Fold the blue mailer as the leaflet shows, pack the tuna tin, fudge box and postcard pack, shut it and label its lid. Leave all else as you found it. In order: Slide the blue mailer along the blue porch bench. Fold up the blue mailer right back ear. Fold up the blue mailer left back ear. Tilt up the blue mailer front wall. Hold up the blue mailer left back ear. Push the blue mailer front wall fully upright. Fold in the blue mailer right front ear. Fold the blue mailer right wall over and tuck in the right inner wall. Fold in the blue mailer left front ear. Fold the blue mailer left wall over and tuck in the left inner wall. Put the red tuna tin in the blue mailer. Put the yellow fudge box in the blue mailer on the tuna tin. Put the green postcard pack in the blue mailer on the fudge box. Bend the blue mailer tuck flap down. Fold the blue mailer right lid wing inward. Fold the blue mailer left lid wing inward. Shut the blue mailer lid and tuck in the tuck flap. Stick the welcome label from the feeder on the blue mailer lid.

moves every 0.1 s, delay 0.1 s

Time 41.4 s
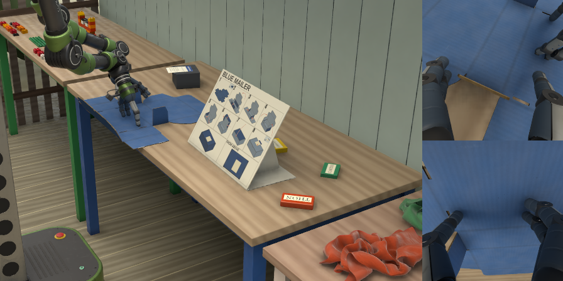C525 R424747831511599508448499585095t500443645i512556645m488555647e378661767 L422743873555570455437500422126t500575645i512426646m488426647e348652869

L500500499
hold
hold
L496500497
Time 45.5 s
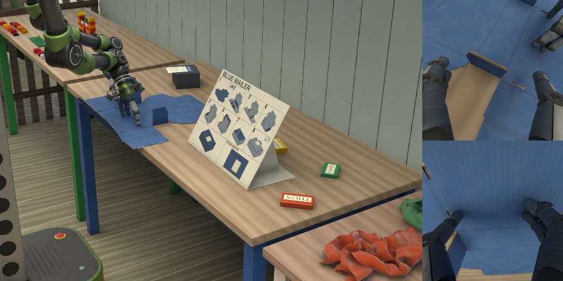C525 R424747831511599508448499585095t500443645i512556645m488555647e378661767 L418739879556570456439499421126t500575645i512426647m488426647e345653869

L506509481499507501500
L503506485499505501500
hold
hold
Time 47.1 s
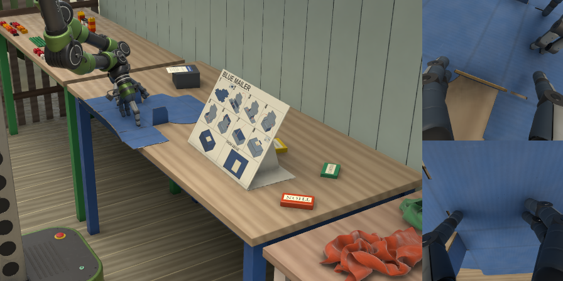C525 R424747831511599508448499585095t500443645i512556645m488555647e378661767 L420742873550571450432497427126t500575645i512426647m488426647e351650871

L486494494497505503500
L487493493499502501500
L488490491500499500500
L488488488501496499500
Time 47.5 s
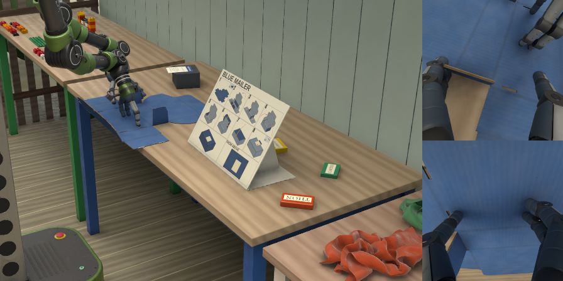C525 R424747831511599508448499585095t500443645i512556645m488555647e378661767 L415740871546570446429493430126t500575645i512424646m488426647e346653868

L488486484502493498500i500503501
L486486480503489498500i500505501
L484486476503487498500i500506502
L482487474501486498500i500509503
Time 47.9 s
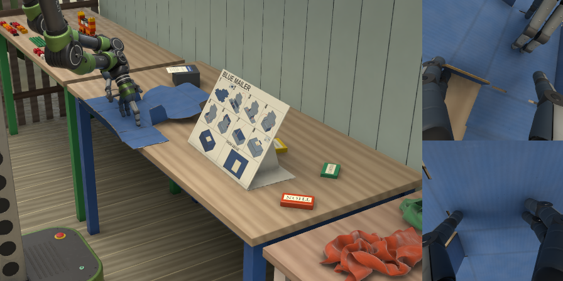C525 R424747831511599508448499585095t500443645i512556645m488555647e378661767 L412736867552571452435496424126t500575645i512419643m488425646e332660857

L481488473499487499500i500512505
L480490474497490501500i500514506
L478493474495493503500i500515507
L478496474493495504500i500517507m500502501
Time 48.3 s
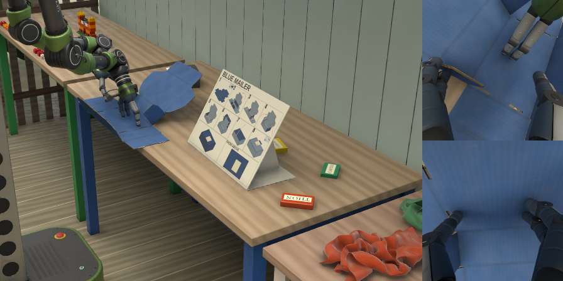C525 R424747831511599508447499585095t500443645i512556645m488555647e378661767 L406731859558570459446497416126t500575645i512419643m488424646e320663846

L478500474492496505500i500518507
L481504475491497505500i500520507m500503501
L484508479491498505500i500520507m500502501
L488511483488498506500i500518506m500501500
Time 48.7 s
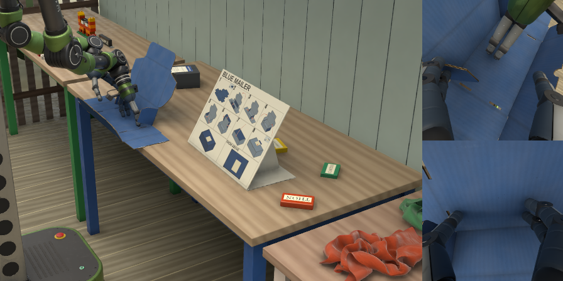C525 R424747831511599508447499585095t500443645i512556645m488555647e378661767 L401730852558569458449491415126t500575645i512426646m488426647e313664841

L492511488486497506500m500501500
L496509492488498505500i500507502
Li500503501
L499506496i500498500m500506503
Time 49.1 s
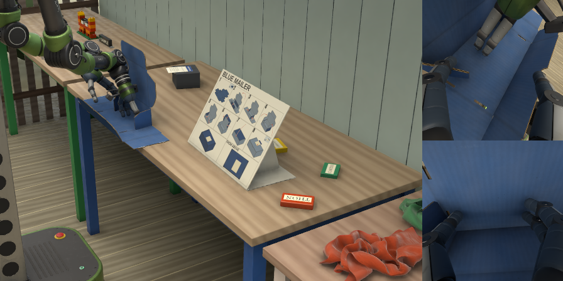C525 R424747831511599508447499585095t500443645i512556645m488555647e378661767 L398732849557567452452480415126t500575645i512438650m488420644e313664841

Li500495499m500509504
Li500493498m500511505
Li500492498m500513506
R499504497 Li500490497m500515507
R500496498t500499500i500501501m500502499 L499505497i500489496m500516507
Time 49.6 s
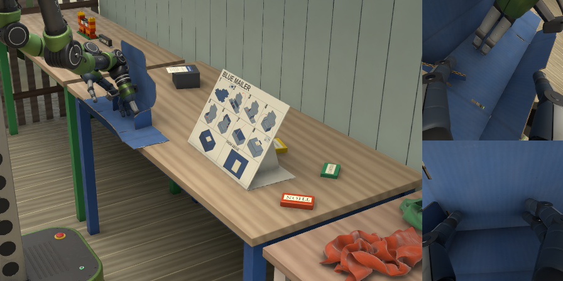C525 R424747831511599508447499585095t500443645i512556645m488555647e378661767 L397732849557567452452479415126t500575645i512435650m488418643e313664841

R497478495500503500500t500498500i500502501m500503499 L498505496i500488495m500518507
R493455491502507501500m500503500 Li500487494m500520507
R486438485508515503500t500498500m500502500 Li500485494m500521508
R477436477515522505500 Li500485493m500523508
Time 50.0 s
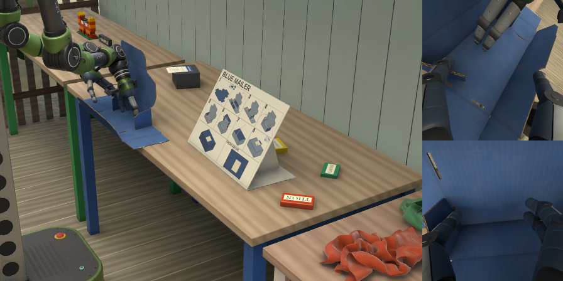C525 R423736829511599510453496588099t500442645i512558646m488558647e376662761 L397732849557567452452479415126t500575645i512433649m488418643e312664840

R470446471523529507500 L499505497496501502500i500484493m500525508
R466462468528533507500 L500505497i500483493m500527509
R465475468530535507500 Li500482493m500529510
R464482469531536507500 Li500482492m500531510
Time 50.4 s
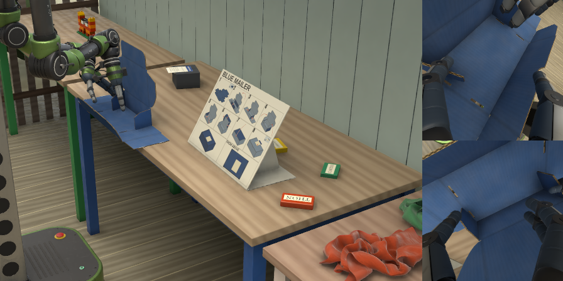C525 R413721820512594533486468594100t500441646i512558646m488558647e367663741 L397732848557567452452479415126t500575645i512431649m488417643e312664841

R465489470531536508500 Li500481491m500533510
R466496471532535507500 Lm500535510
R475510478527530506500 Li500480490m500537511
R488526488518520504500 Li500479489m500539510
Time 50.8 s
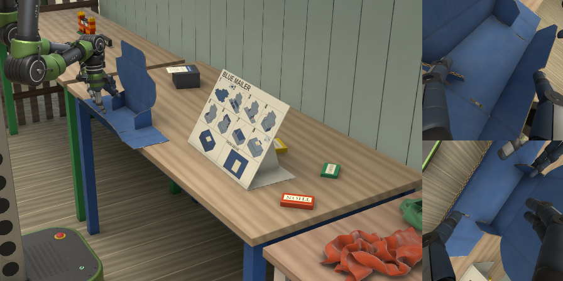C525 R402719812523579557523439576100t500441646i512558646m488558647e355658717 L397732848557567452452479415126t500575645i512431649m488417643e313664841

R504530501 Li500478489m500541511
R517522511502501502500 Li500477489m500542511
R523508516499496501500 Li500476488m500544511
R523500516497495501500 Li500476487m500546510
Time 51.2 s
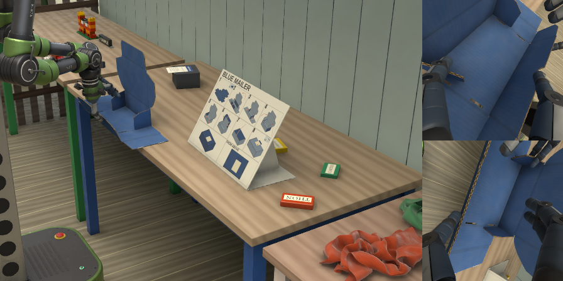C525 R405727814525575561530434569101t500440645i512558646m488558647e354658719 L397732848556567452452479415126t500575645i512430649m488418643e312664841

R517498512498496501500 L500506498497501501500i500475486m500547510
R510498508 L500507497498500500500m500548510
Rt500502500 L500508496500500499500i500472485m500550510
R502499501500499500500 L500510495503499497500m500551510
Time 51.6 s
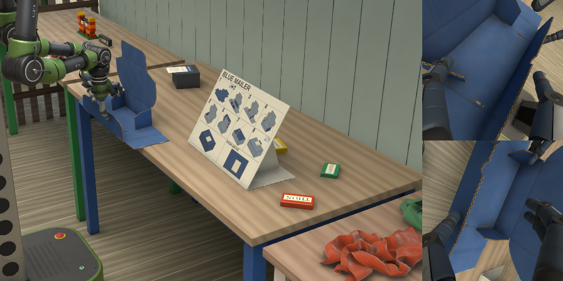C525 R409726817523577560528436572102t500439645i512558646m488558647e355660724 L397732848558568454453482414126t500575645i512432649m488419643e311664840

R501500500t500503500 L500512495505499496500i500470484m500552510
Rt500504501 L501513495506499495500i500469483m500552509
R500500500 L501512495505499496500i500469482m500552509
L501511495504500497500i500469482
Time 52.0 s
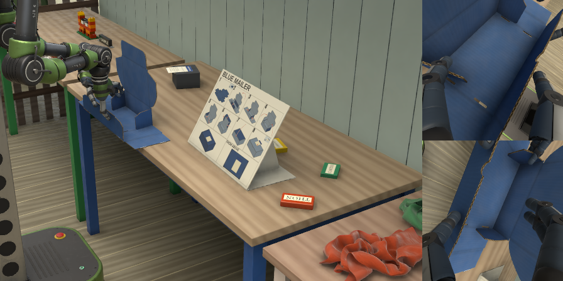C525 R409726817522577560527436572101t500440645i512558646m488558647e355660725 L397735848563568464455495411126t500575645i512429648m488420644e307663837

R499501497 L501509496501501498500i500469482
R496501491t500503501 Li500470482
R493502485t500503501 Li500470482
R491502481500501499500 Li500470481
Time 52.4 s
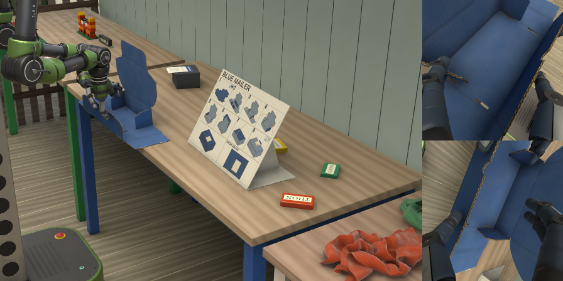C525 R408726815522577560527436572098t500443646i512558646m488558647e354659723 L397735848565569467455499411126t500575645i512427647m488420644e305663835

R492502484t500499500
R495501489 Lt500500501
Rt500498499
Lt500499501
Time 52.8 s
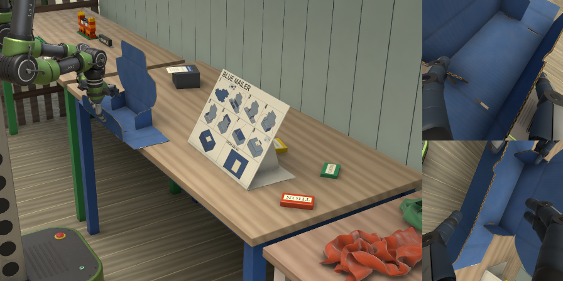C525 R406726810523577560527436572099t500442646i512558646m488558647e351658719 L397736848565569467455499411126t500576645i512427647m488420644e305663835

hold
Lt500498501i500469481
R501501500501499501500t500504500i500495500m500496500 Li500469480
R503504497501494503500t500512500i500487500m500488500 Lt500498501
R505509493502487505500t500513500i500487500m500488500 Li500469480
R509516486503476508500t500512500i500487500m500488500 Lt500498501
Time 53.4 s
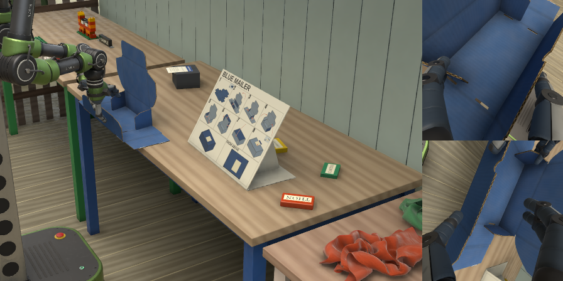C525 R406727810520577561526436572085t500448645i512550646m488551647e350658720 L397736848565569467455499411126t500576645i512428647m488420644e305663835

R512520478506466510500t500512500i500488500m500488500 Li500468480
R514519467510460511500t500503500i500497500m500498500 Lt500497501
R515515460514458510500t500502500i500498500m500498500
R519512456517460507500t500502500i500499500m500498500
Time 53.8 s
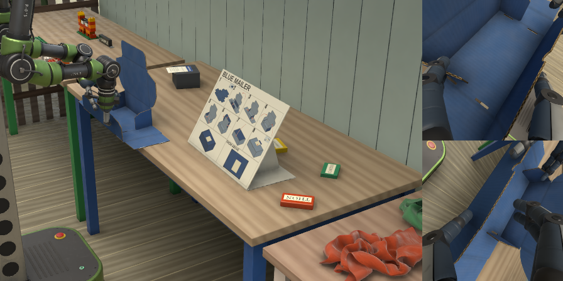C525 R409733803488572568507432573064t500459645i512540646m488541647e348660734 L397736848565569466455499411126t500575646i512427647m488420644e305663835

R526510459517465505500t500513498i500490499m500490499 Lt500498500i500468479
R535507479513476502500t500502500i500498500m500498500
R541504504507486501500t500505500i500496500m500496500
R536501530t500497501i500501501m500500501 Li500467479
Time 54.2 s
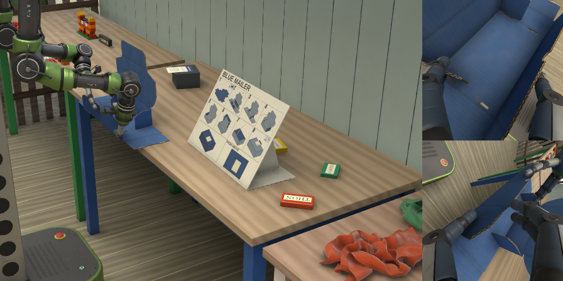C525 R417736792459558571487420558053t500465645i512535646m488536646e360663744 L397736848565569467455499411126t500575645i512427647m488420644e305663835

R525499547m500499500 L501505498
R506499555 Lt500501500
R489499556t500498500 Li500467479
R471500548
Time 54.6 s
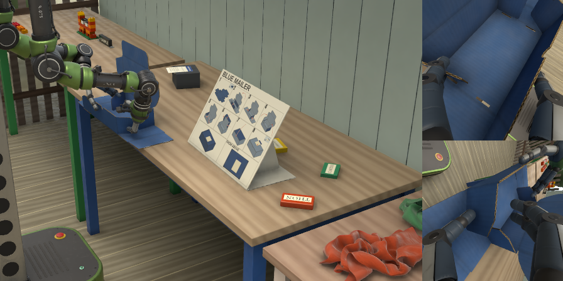C525 R425736806457557569485419557055t500463646i512536647m488535646e370664746 L397736847565569467455499411126t500574646i512427647m488420644e305663835

R458500537 Lt500501500
R454501522
R459500510
R472500503t500501500
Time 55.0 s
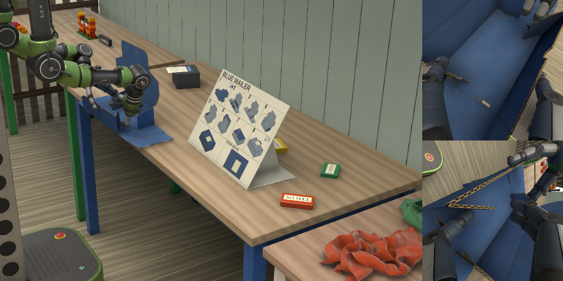C525 R412736818457558569485420558056t500462645i512536647m488535646e365663743 L397736848565569467455499411126t500576645i512426647m488420644e305663835

R486500500
R505500500t500501500 Lt500498501
R519500499
R535500492t500501500
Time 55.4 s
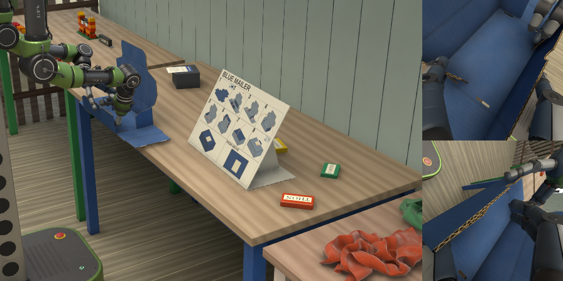C525 R408736818457558570485419557055t500463645i512536647m488535646e364663742 L397736847565568466454499411126t500576645i512425647m488420644e305663835

R546499481 Lt500498501
R544501464502501500500
R534502449505501499500
R517506436510501499500
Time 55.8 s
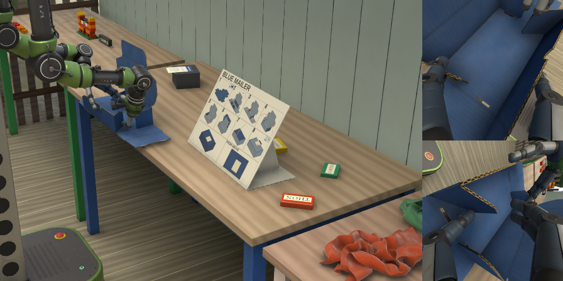C525 R422736811457556571486419556055t500463645i512536647m488535646e369664746 L397736847565568466454499411126t500576646i512425647m488420644e305663835

R503508428514501498500 Lt500498500
R495511425517501498500
R492514425517501498500
R495519434513501498500 Li500470480
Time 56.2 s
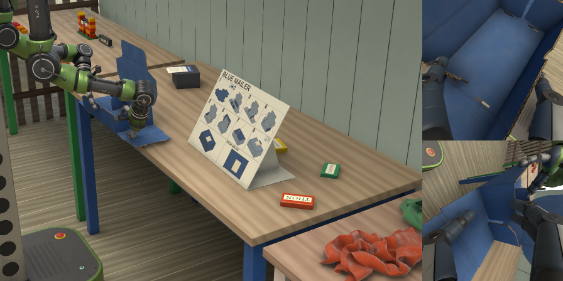C525 R424738788459545579485411543055t500463645i512536647m488535646e365664746 L397736847565568466454499411126t500575645i512425647m488420644e305663835

R498525444509501499500
R502526458 Lt500499501
R503524469
R503516482
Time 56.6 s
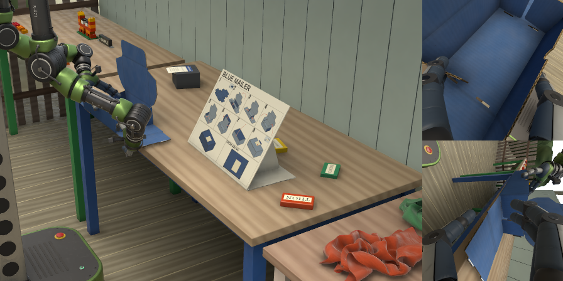C525 R424746770460537584485407533055t500464645i512536647m488535646e372664745 L397736847565568466454499411126t500575645i512426647m488420644e305663835

hold
hold
hold
R500500500
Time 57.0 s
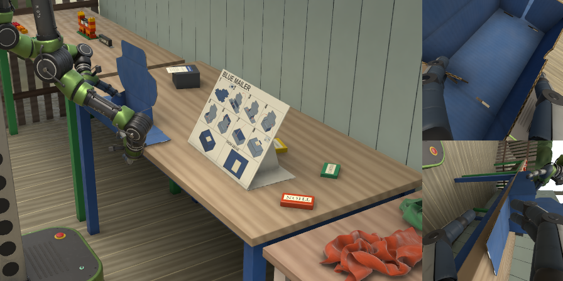C525 R424748767460537584484407534055t500464645i512536647m488535646e374664745 L397736847565568466454499411126t500575646i512426647m488420644e305663835

hold
R503501501t500507500i500492500m500493500
R510504503500501500500t500512500i500488500m500488500
R519506508500502500500t500508500i500492500m500492500
R528505515500504500500t500506499i500495499m500495499 Li500470481
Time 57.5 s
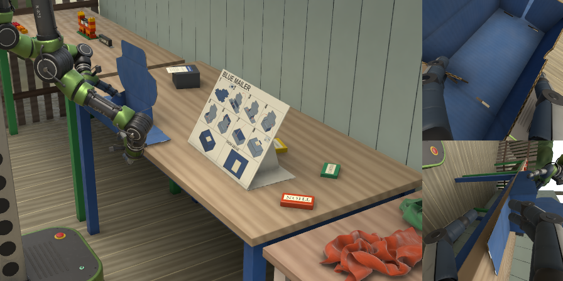C525 R426749768461537584485407534037t500473645i512527647m488527646e377663744 L397736847565568466454499411126t500575646i512426647m488420644e305663836

R530498517501505500500t500502500i500497500m500498500
R524486514502504501500t500506499i500495499m500496500
R515475509504501501500t500513496i500489497m500490498
R507468506506499503500t500501500i500499500m500499500 Li500472481
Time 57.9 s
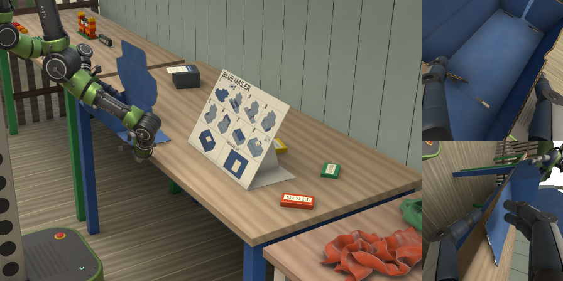C525 R434748772464536586486407533029t500477645i512523646m488524646e382663744 L397736847565568466454499411126t500575646i512424647m488420644e305663835

R503462507509497504500m500501501 Li500473481
R501455512513496506500t500493503
R500450519515495507500t500496502 Lt500499500i500473481
R498449527516494507500t500498501
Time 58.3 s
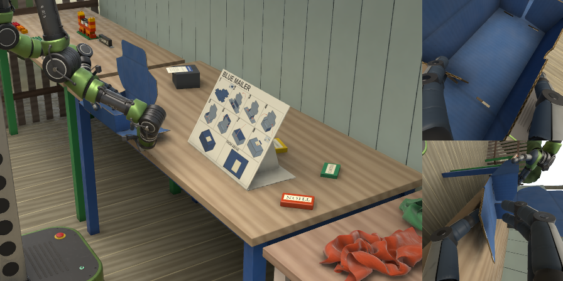C525 R435735775460525588490403523030t500475646i512522646m488523647e381663744 L397735847565568467455500411126t500575646i512425646m488420644e305663835

R495453534516494508500
R492458541517494508500 Lt500499501i500472482
R489466547517494509500t500502499
R488475552517494509500 Li500472483
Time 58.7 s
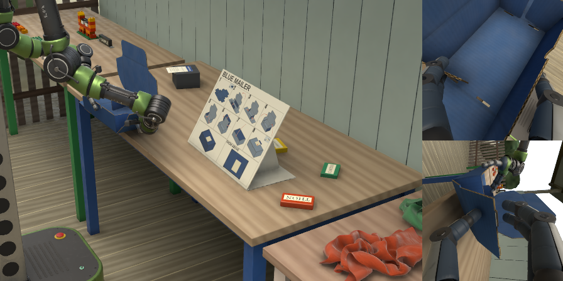C525 R434719786453506588497400505032t500473646i512523646m488523647e382663745 L397736847565569467455500411126t500575645i512426646m488420644e305663835

R488489550515495509500t500502499
R490507541513496508500t500502500
R493524529
R495537518501499501500t500500501
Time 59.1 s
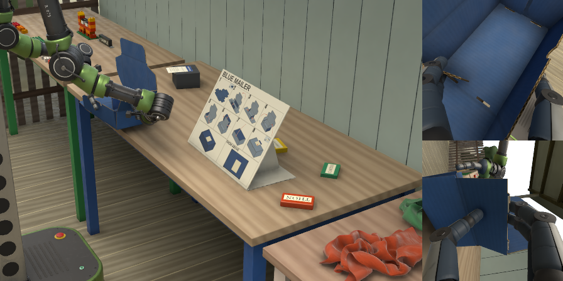C525 R431717801447486584507401488030t500477645i512525647m488524647e388662747 L397735848565569468456501410126t500575646i512421644m488417643e305663835

R496540511493500495500t500499501 Lt500499500i500477486
R496536508485501490500i500498500 Li500479487
R494527506480501486500t500502500i500497499m500495499 L499504497495502500500i500479487
R493519507476501483500i500497499 L499504497i500479487
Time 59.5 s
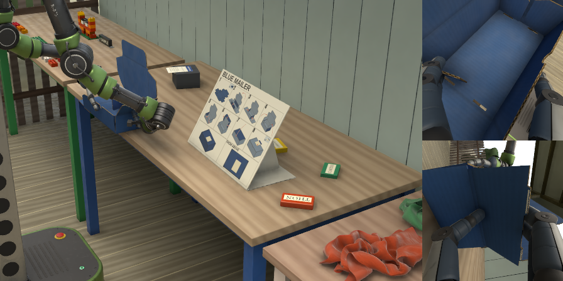C525 R430728804447496585502400497027t500481644i512525647m488525647e389661748 L398736848565569468456499410126t500575646i512422645m488417642e305663835

R492512506474500481500i500498499m500496499 Li500480488
R492507506474501481500t500496501i500498501m500499500 Li500481488
R493503506475501481500 L499503498496502500500i500481489
R496502504482501485500 Li500482489
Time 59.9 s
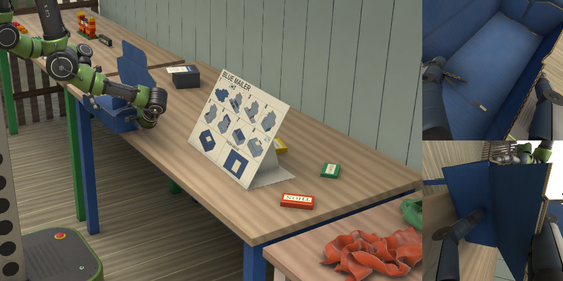C525 R429732806450530581482405525028t500478645i512524647m488523646e375664747 L398736848565569467455500410126t500575645i512423645m488418643e305663835

R498501502490501491500 Li500482490
hold
Rt500499500 Li500482490
Ri500499499
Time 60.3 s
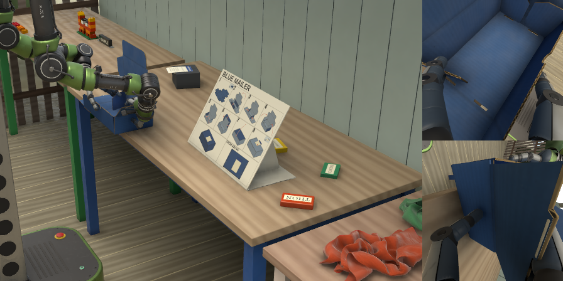C525 R428732806454545577473411536030t500476645i512523647m488523647e371664747 L398736848565568467455500411126t500575645i512424646m488419643e305663836

R500500500500500500500 L500500500500500500500i500483490
hold
Li500483490
R499500499
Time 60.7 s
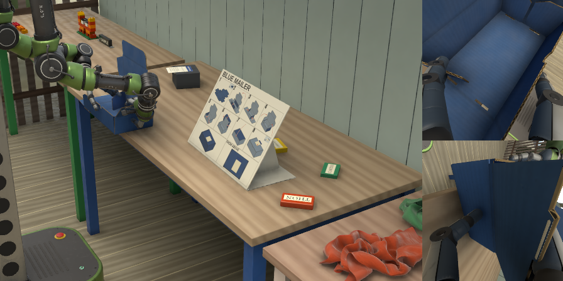C525 R428732807454545576473411536030t500475645i512522646m488523647e371664747 L398736849565570469456501410126t500576645i512426647m488421645e305663835

Ri500501500 Li500481489
R499501499499500499500 L499500497t500497501
R497502500495500495500t500501500 L499501496496504498500
R496503500492501492500 L499501495496506497500i500479488
